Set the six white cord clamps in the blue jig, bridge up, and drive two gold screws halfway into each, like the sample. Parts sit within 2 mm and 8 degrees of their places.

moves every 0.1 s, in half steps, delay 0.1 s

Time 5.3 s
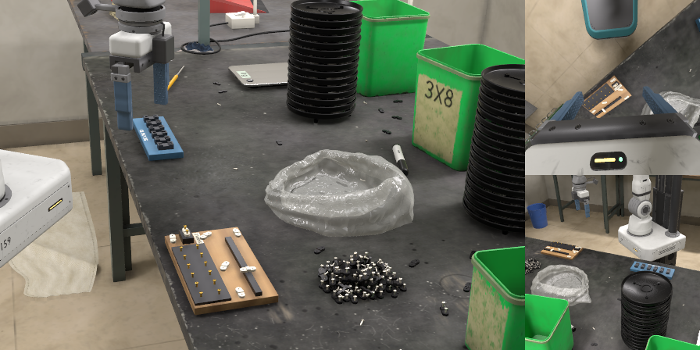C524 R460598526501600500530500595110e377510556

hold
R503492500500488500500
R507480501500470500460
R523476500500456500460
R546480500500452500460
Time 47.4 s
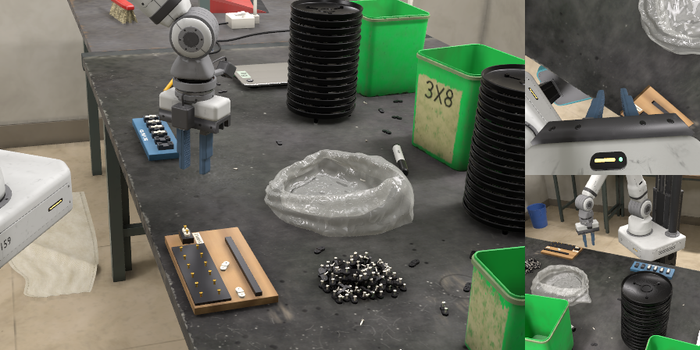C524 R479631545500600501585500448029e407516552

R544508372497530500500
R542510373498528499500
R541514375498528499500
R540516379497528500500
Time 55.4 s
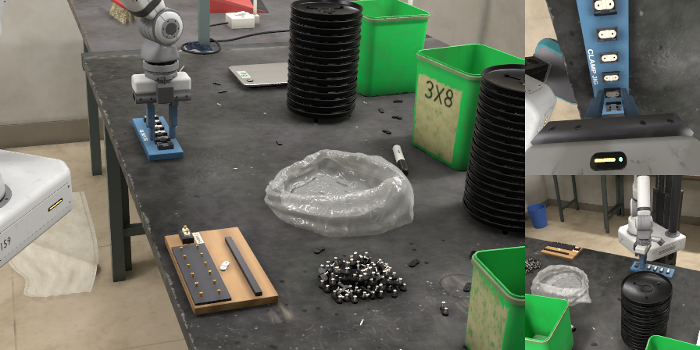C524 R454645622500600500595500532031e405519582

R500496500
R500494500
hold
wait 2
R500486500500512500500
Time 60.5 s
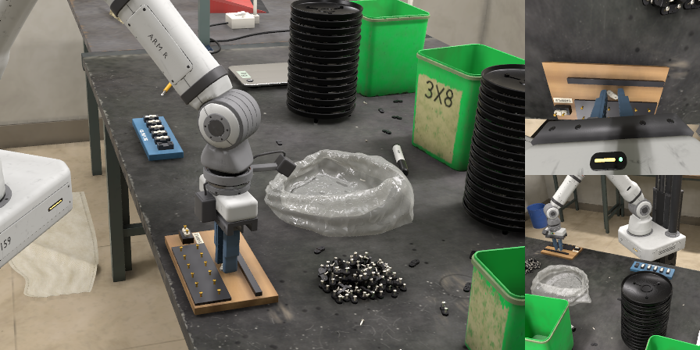C524 R493648503500600500543500410018e428530532

hold
hold
R499486502
R498472503500496500500
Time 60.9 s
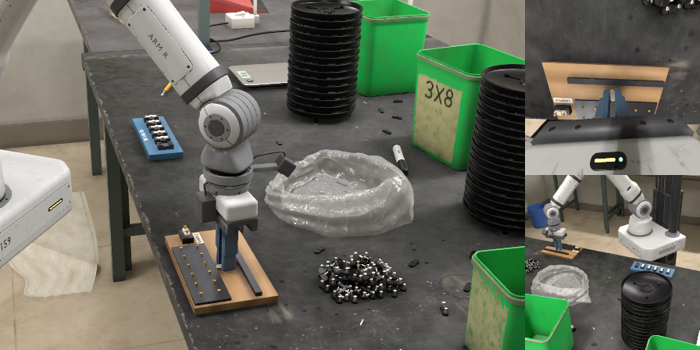C524 R492647503500600500543500410008e427529532

R494458518500470500500
R488454539500444500500
R479456567500430500500
R471462589500428500500
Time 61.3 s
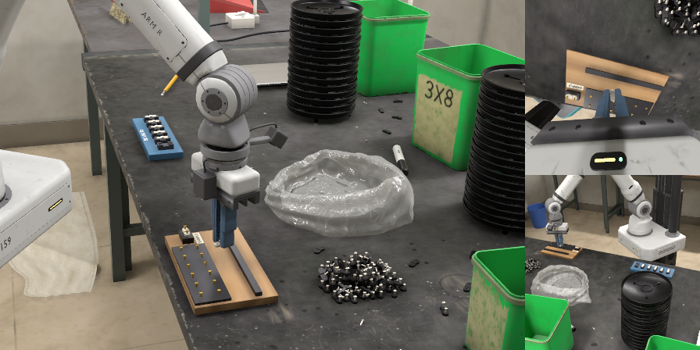C524 R490638511500600500571500429008e421524538

R465470607500428500500
R461476616502430501500
R460484621502430501500
R458488622502428501500
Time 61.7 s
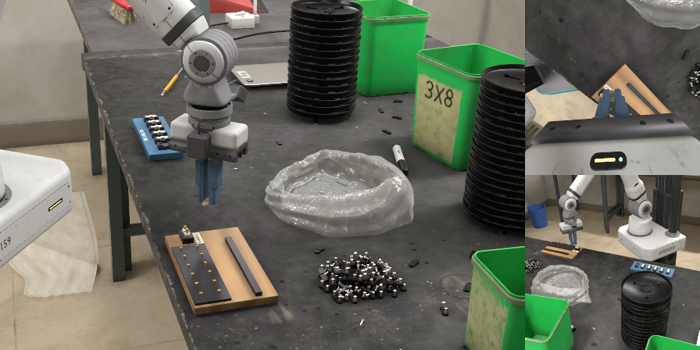C524 R482633534500600499597500474008e410517550

R458492622502428501500
R460494623503428500500
R460498623503430500500
R459500625502430501500
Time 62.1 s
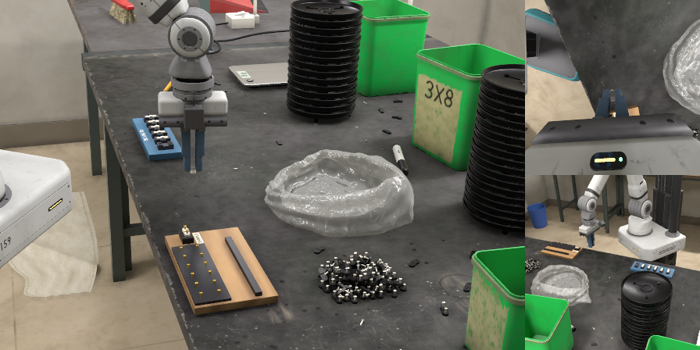C524 R474631560501600499596499527008e401514558

R459502625502428501500
R460506623502428501500
R461510619502428501500
R465514614502428501500
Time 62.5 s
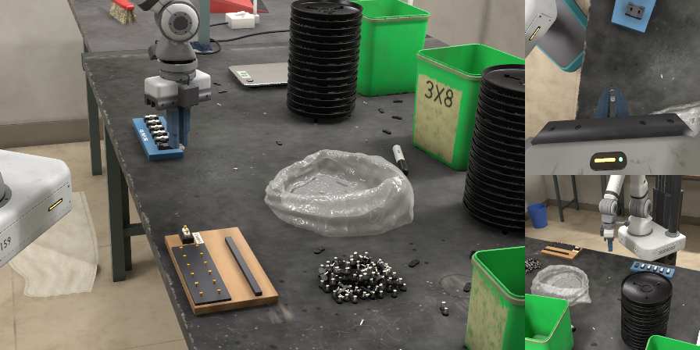C524 R465632586501600499570500572008e398513565

R469516602502430501500
R472518592502430501500
R476520577502428501500
R480524565502428501500
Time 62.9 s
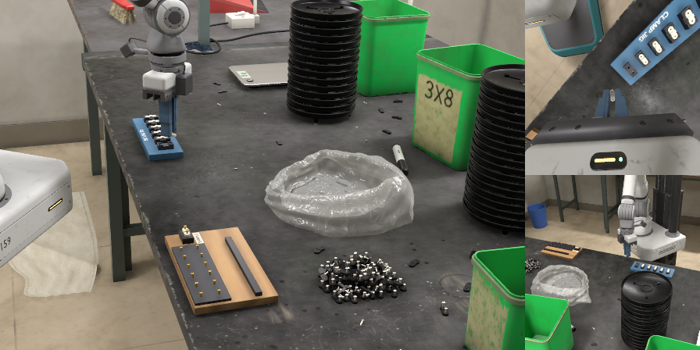C524 R459636606500600499524501597008e399515572

R485526549502430501500
R489526537502432501500
R494522521502446501500
R497516510500464500500
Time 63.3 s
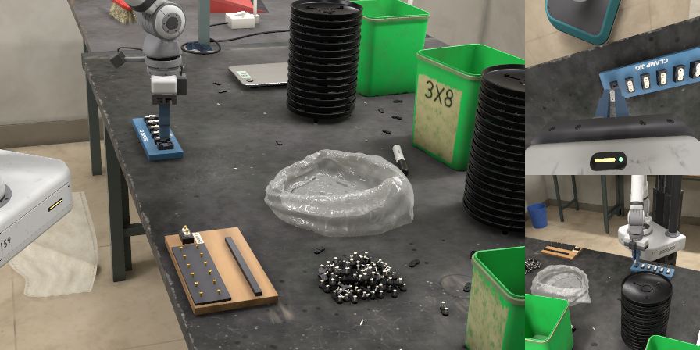C524 R456641614500600500477500597008e403517577

R499508502500482500500
hold
R500500500
hold
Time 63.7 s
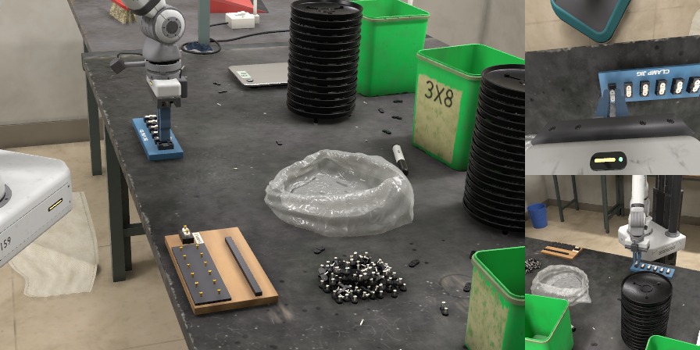C524 R456643614500600500469500595008e403517578

hold
R498506499
R497510498
R498510499
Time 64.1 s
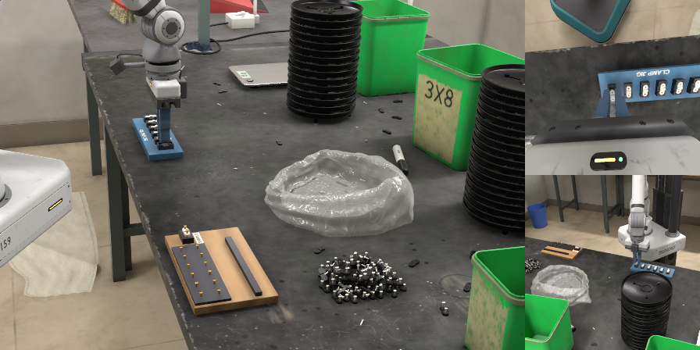C524 R456644614500600500469500595008e404517578

R500508500
hold
R500502500
R500502500
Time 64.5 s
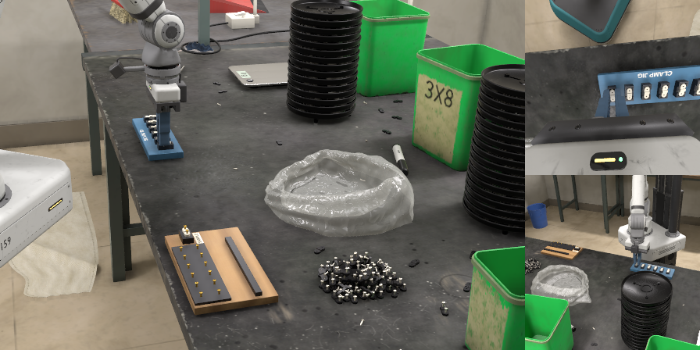C524 R456645614500600500469500595008e405518578

hold
hold
R500502500500500500510
R500502500500500500506
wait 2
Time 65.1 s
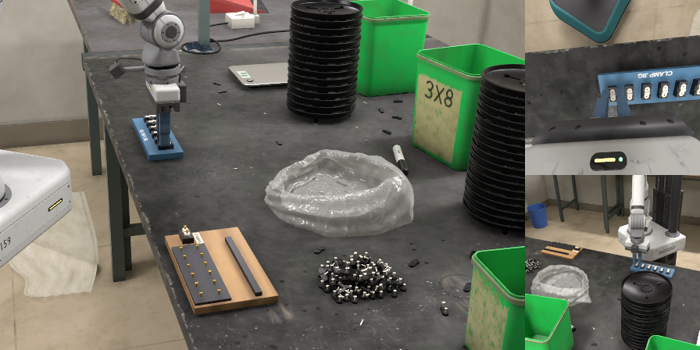C524 R456645614500600500469500595016e405518579

hold
hold
R500498500
R500496500
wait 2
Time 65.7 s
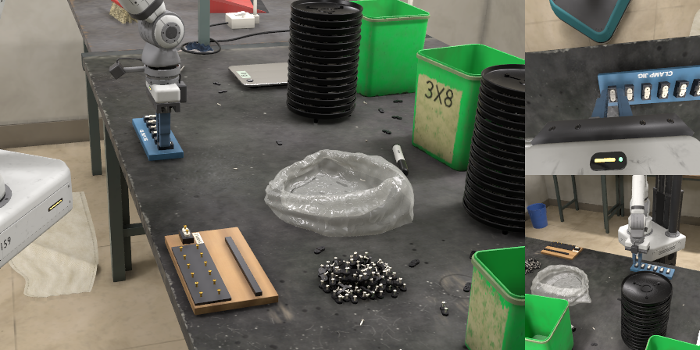C524 R456645614500600500469500595014e405518578

R500498500
hold
hold
R501488498500506500500
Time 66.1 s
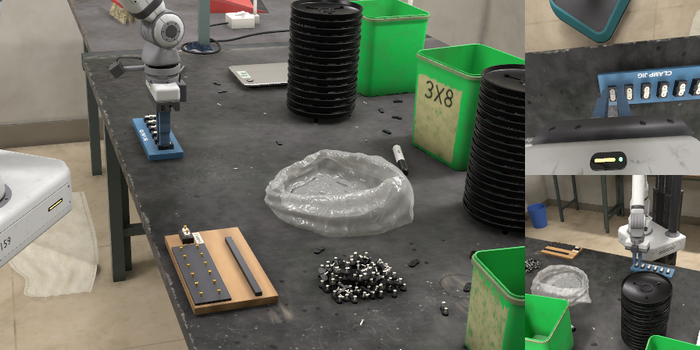C524 R456645614500600500469500595014e404517578

R502474494500514500497
R504462478500516500500
R510460457500516500500
R517464429500516500500
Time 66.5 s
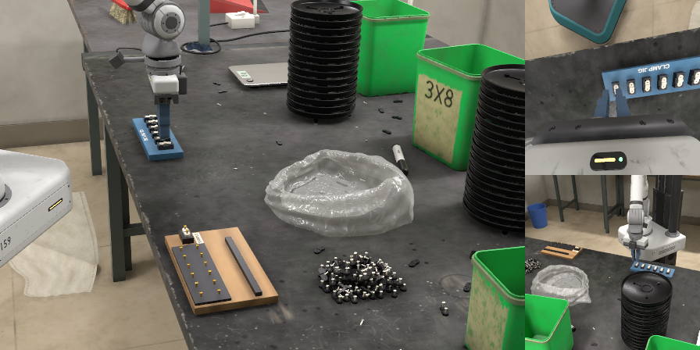C524 R457638610500600500479500598011e400515573

R523468409500516500500
R528474392500516500500
R529480381500518500500
R531488375497518500500
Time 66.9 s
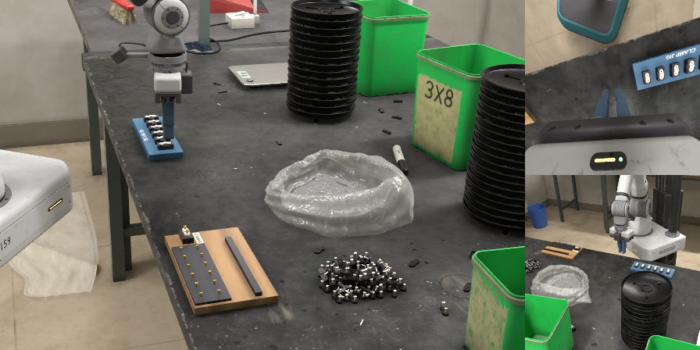C524 R462632588500600501492499600011e396513564

R531492375497516500500
R533496376498516499500
R532498373498516499500
R532502373497516500500
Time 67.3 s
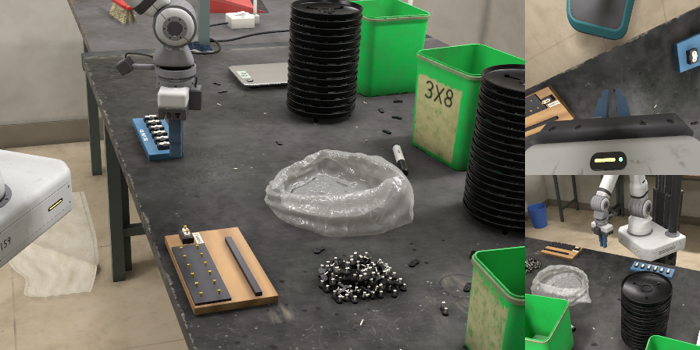C524 R469631561500600501504499600011e397513558

R531506375497516500500
R530510379498516499500
R528514385500516500500
R527516397499516502500
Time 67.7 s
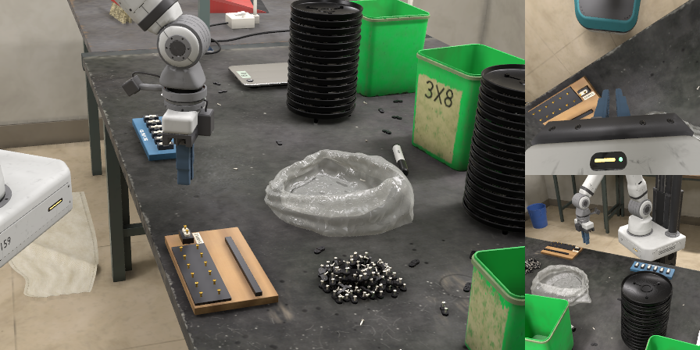C524 R475632536500600501516499599011e405515550

R525520408497516500500
R520522422498516499500
R517524435498516499500
R512526451497518500500
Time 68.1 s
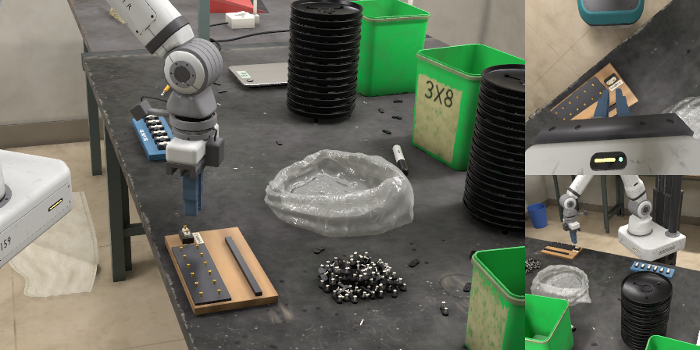C524 R480637519500600501528499596011e412519543

R509526466497516500500
R506522479500512500500
R503516490500508500500
R501510498
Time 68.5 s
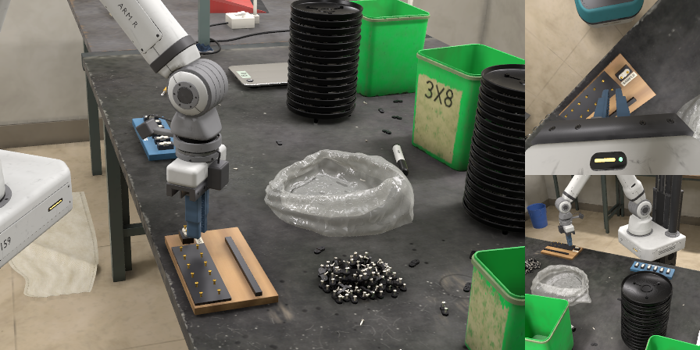C524 R481641514500600500537500593011e417521540

hold
hold
hold
R498506499
R498514499
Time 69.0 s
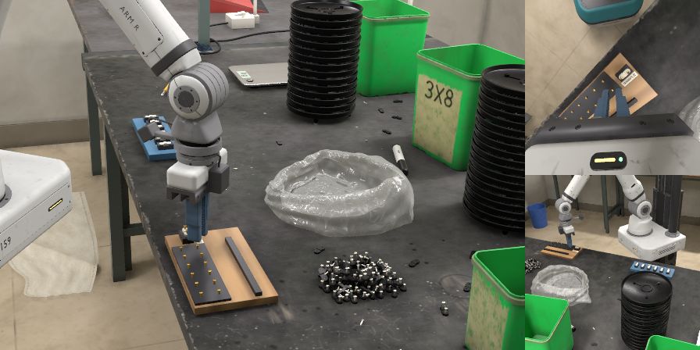C524 R481642514500600500537500593011e417522540

R500516500
R500514500
R500510500
R500506500
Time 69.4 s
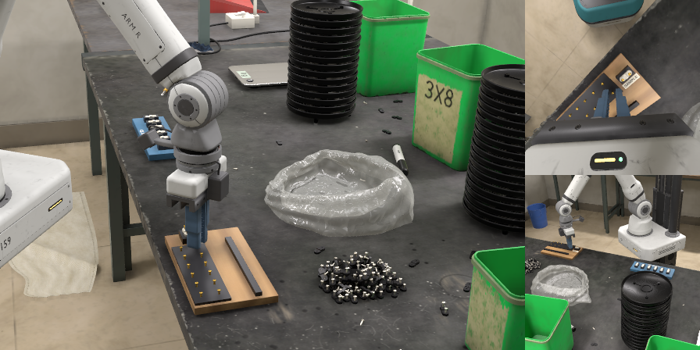C524 R481646514500600500537500593011e419523539

R500504500
R500502500500500500497
hold
R500500500
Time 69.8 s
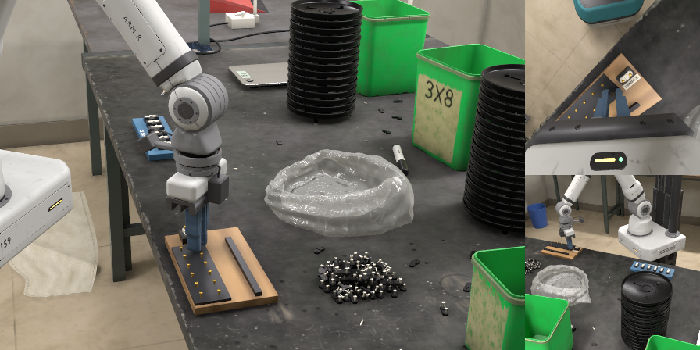C524 R481646514500600500537500593011e419523539

hold
R500500500500500500497
hold
hold
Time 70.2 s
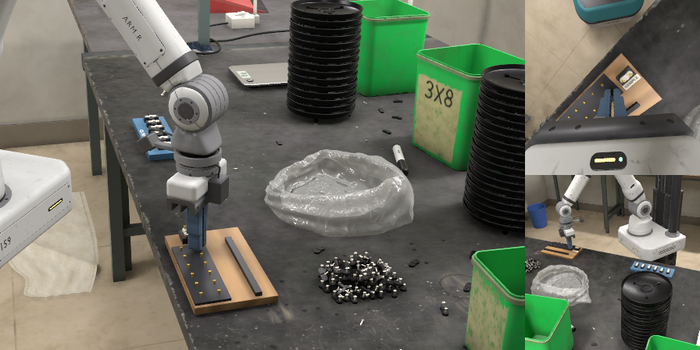C524 R481646514500600500537500593004e419523539

hold
hold
R500500500500500500509
hold
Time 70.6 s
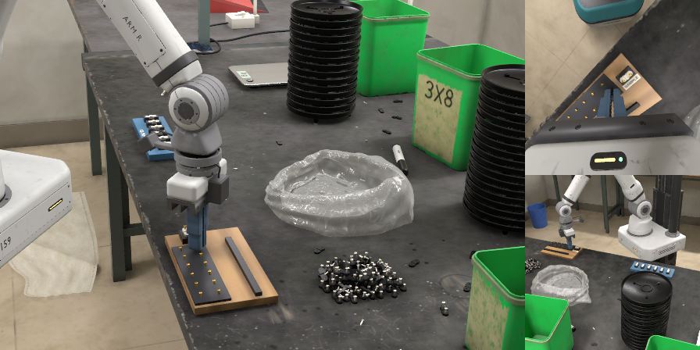C524 R481646514500600500537500593004e419523539

hold
R500500500500500500509
R500500500501500498509
R500500500501500498509
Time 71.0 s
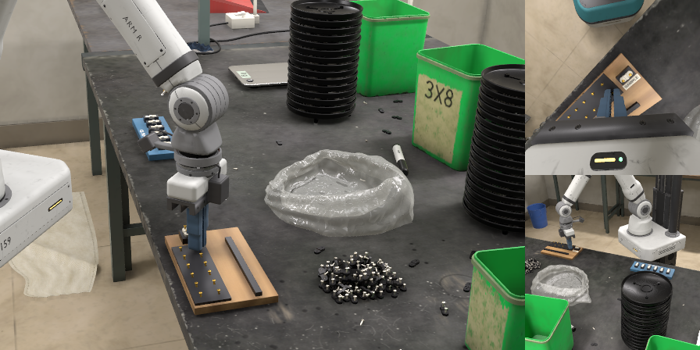C524 R481646514500600500537500593004e419523539

R500500500500500500509
R500500500499500502509
hold
R500500500500500500509
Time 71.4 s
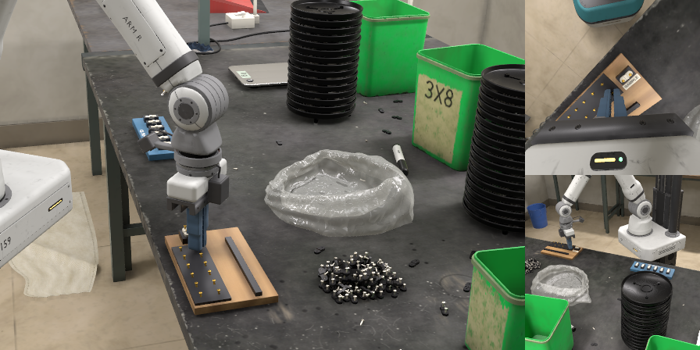C524 R481646514500600500537500593004e419523539

R500498500501500498505
R500486500
R498472503500496500500
R495458516500466500500
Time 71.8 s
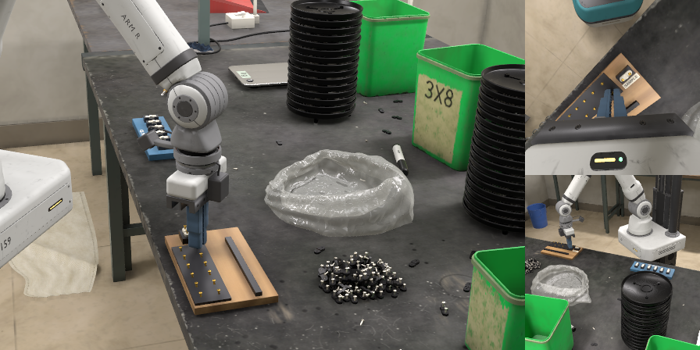C524 R481643514500600500536500593004e417522539

R490452535500434500500
R484452563500416500500
R478458587500414500500
R473466606500414500500
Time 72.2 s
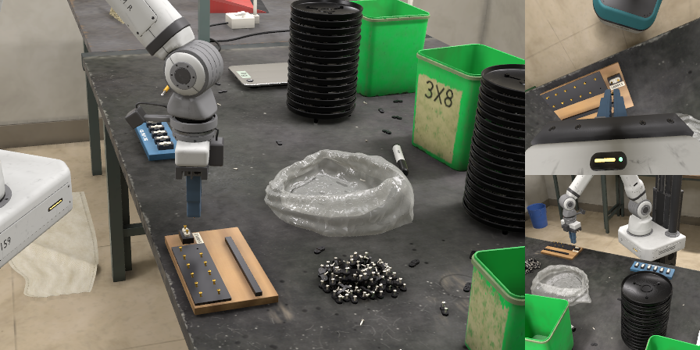C524 R478634526500600500482500598004e408517547

R469472618500414500500
R468478622502414501500
R467484624502416501500
R469488625502416501500
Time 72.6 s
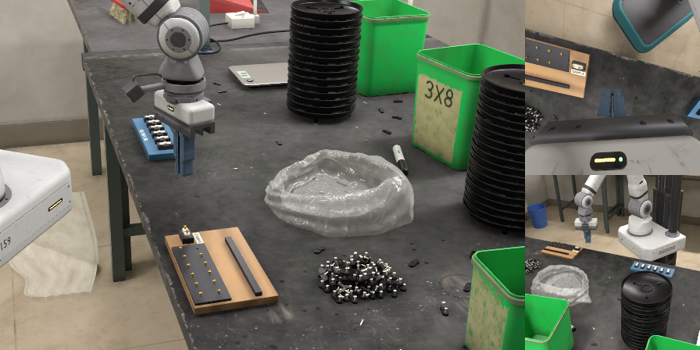C524 R471629552500600499428501569004e398513556

R469490625502414501500
R469492625502414501500
R469494625502414501500
R468498627502414501500
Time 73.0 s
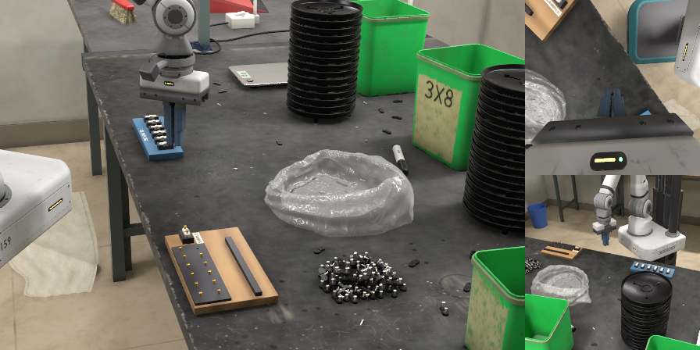C524 R465627578500600499401500513004e393512562

R469500625503414500500
R470502626504416501500
R470504626502416501500
R469506628502414501500
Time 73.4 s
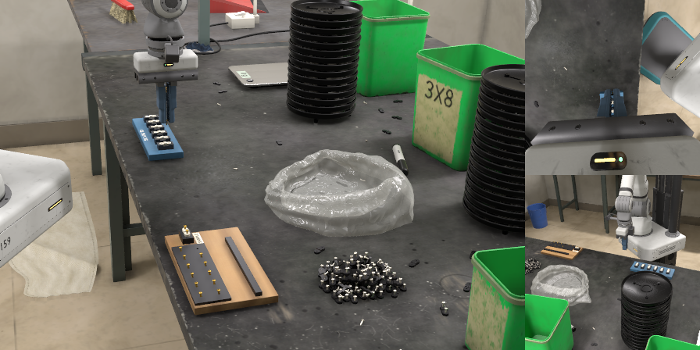C524 R458627605500600499412500452004e394513568

R470508626502414501500
R470512621502414501500
R472516618502414501500
R475516607502414501500
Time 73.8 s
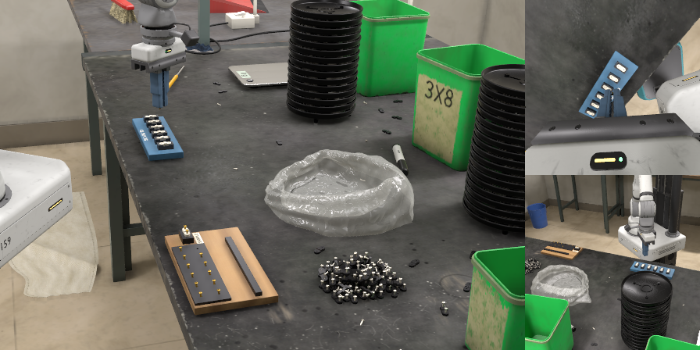C524 R451629630500600499458499409004e397516579

R478518594502416501500
R482520579502416501500
R484522566502414501500
R489524550502414501500
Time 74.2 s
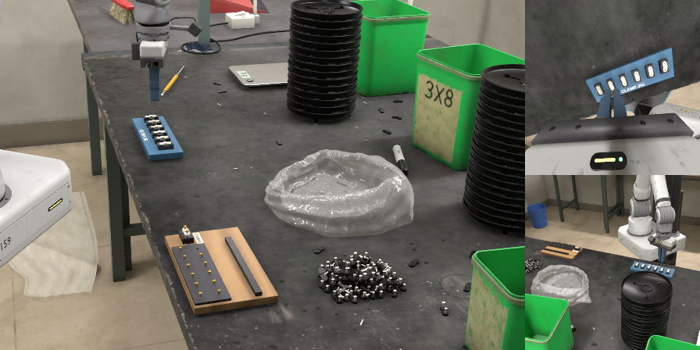C524 R447633648500600499520499402004e400520590

R492524537502418501500
R496520522502436501500
R497518510502456501500
R500510503500478500500
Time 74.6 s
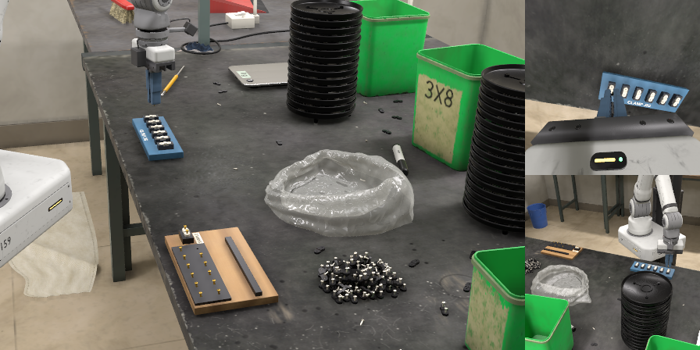C524 R446638653500600500563500422004e402522595

hold
hold
hold
R500506500500500500490
R498512499
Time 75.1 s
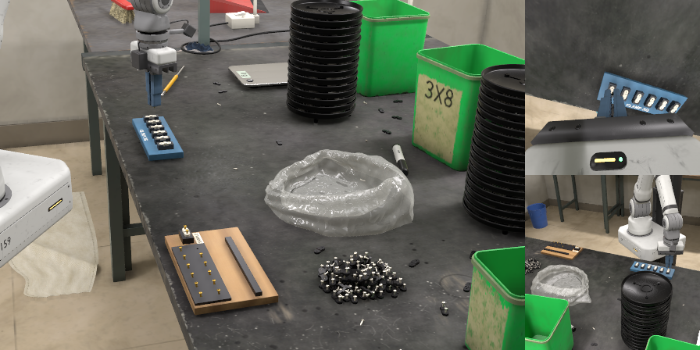C524 R446638653500600500565500424004e403522595

R498514499
R498512499
R500510500
R500510500
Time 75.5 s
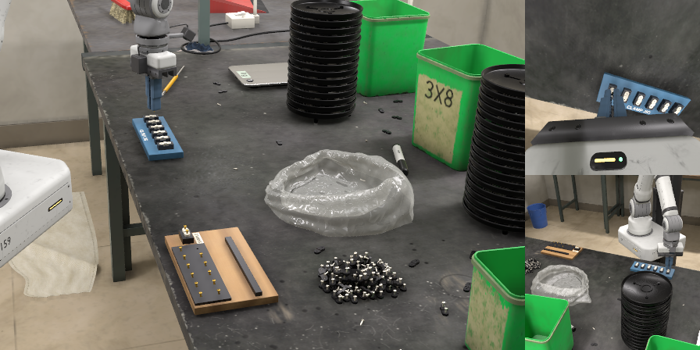C524 R446641653500600500565500424004e403523596

R500508500
R500506500
hold
R500502500
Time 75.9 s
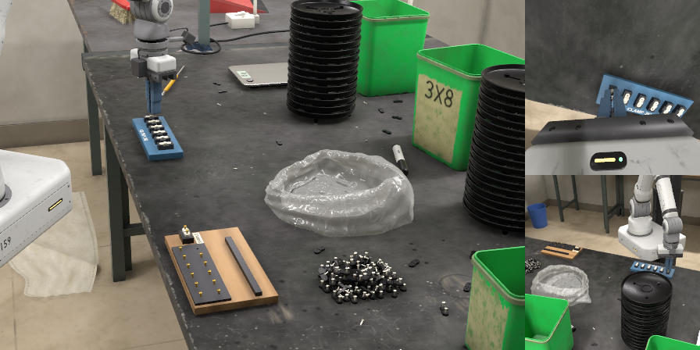C524 R446643653500600499565500424004e404524597

R500502500
R500504500
hold
hold
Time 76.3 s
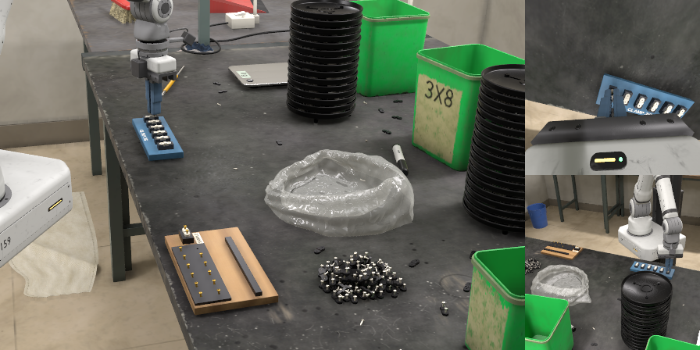C524 R446643653500600500565500424003e404524597

R500504500500546500500
R500504500501592498500
R498504499501614498500
R498504499500616500500
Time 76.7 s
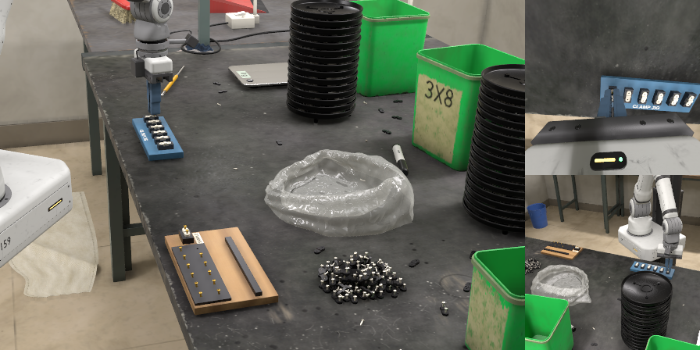C524 R446643653501600500528500404003e404523597

R498504499499616502500
R500504500499614502500
R500504500500614500500
R500504500500616500500
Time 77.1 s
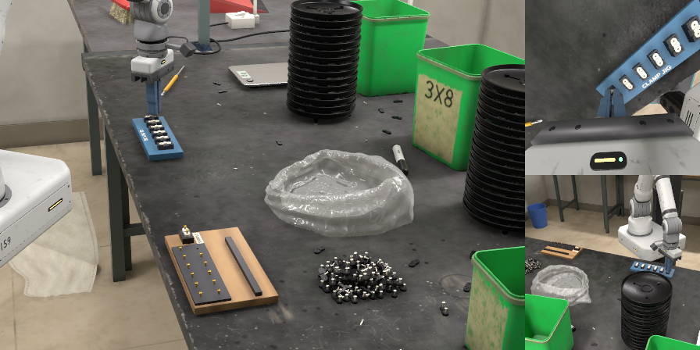C524 R446643653500600500448500414003e404524597

R500504500500616500500
R500504500500616500500
R500504500500616500500
R500504500500616500500
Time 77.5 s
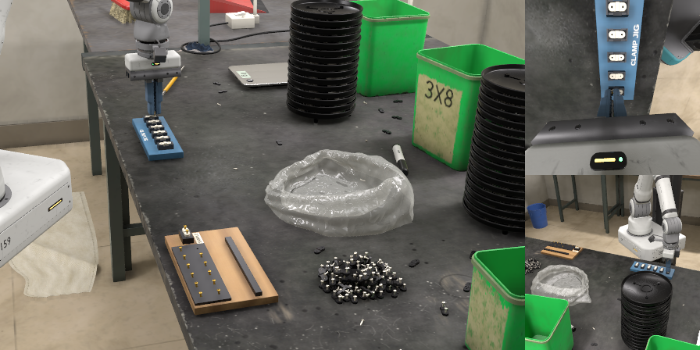C524 R446643653500600501402501481003e404524597

R500504500499616502500
R500504500500614500500
R500504500500614500500
R500504500500616500500
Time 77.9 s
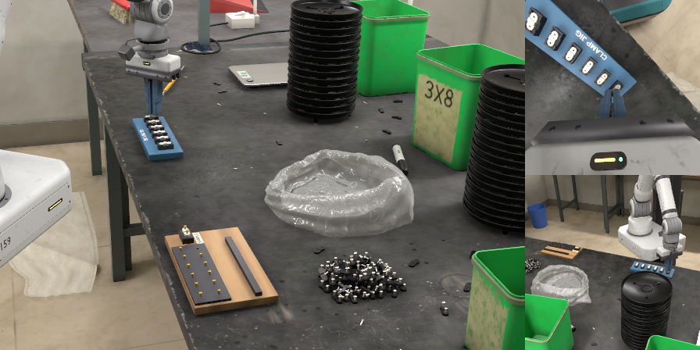C524 R446643653500600500420500560003e404524597

R500504500500616500500
R500504500500616500500
R500504500500616500500
R500504500500616500500
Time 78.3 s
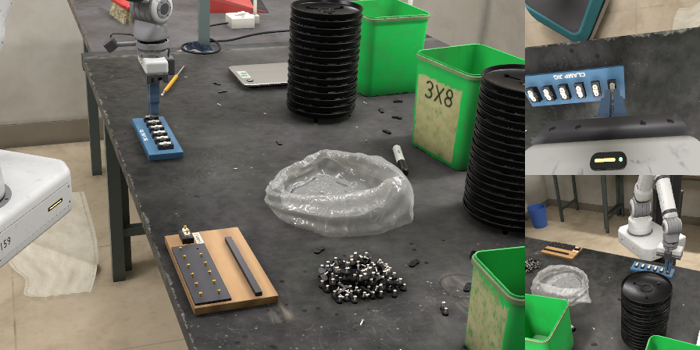C524 R446643653500600500491500600004e404524597

R500504500500616500500
R500504500500616500500
R500504500500616500500
R500504500498614499500
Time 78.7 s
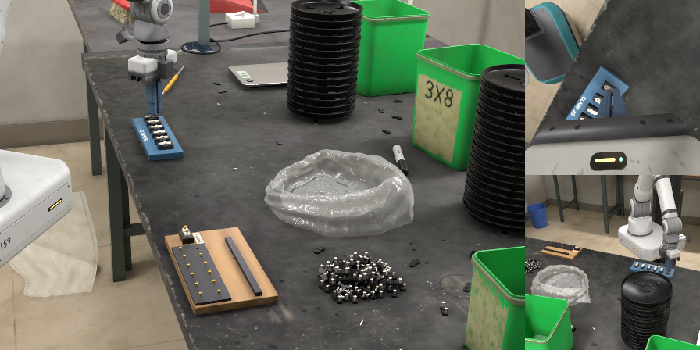C524 R446643653500600500568500573004e404524597

R500504500498614499500
R500504500500616500500
R498504499500616500500
R498504499500608500500
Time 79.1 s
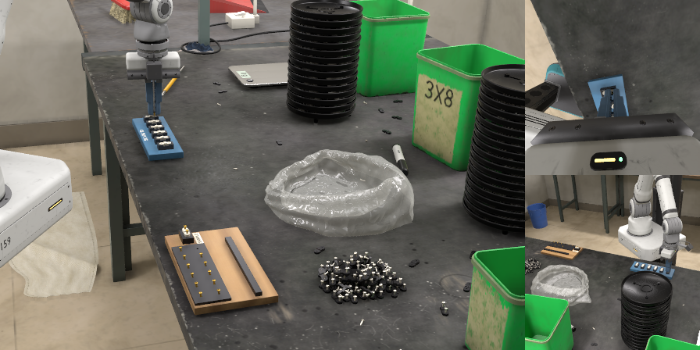C524 R446643653500600500600500499004e404524597

R498504499500570500500
hold
hold
hold
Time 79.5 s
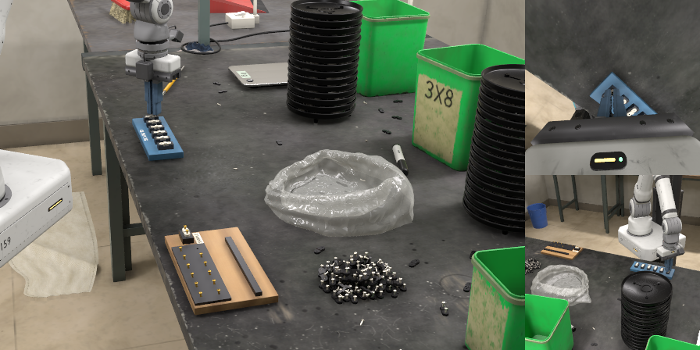C524 R446643653500600500592500460003e404524597

R500502500
R500502500498502499510
R500500500498502499506
R500500500500500500500
hold
